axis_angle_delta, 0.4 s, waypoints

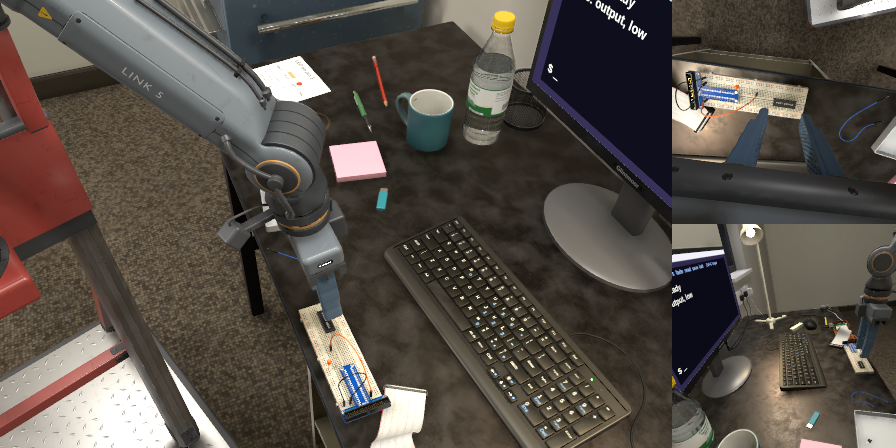R 428 375 73, 5 13 -99, -95 32 0, 44. Camera 824 65 750, -53 44 -73, 65 76 -1

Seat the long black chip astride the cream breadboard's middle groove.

position: 0.0 0.0 3.9; rotation: -0.67 0.67 0.32 0.1
